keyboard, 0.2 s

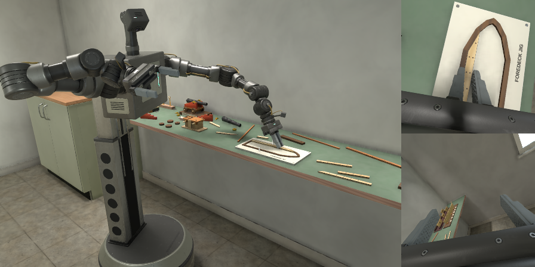R -116 184 975, 85 8 -52, -51 37 -78, 110. L 372 619 1506, 37 86 -36, -69 0 -72, 14. Base. Camera 651, -1 34 94, 100 4 0

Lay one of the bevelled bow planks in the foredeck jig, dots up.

L> z14
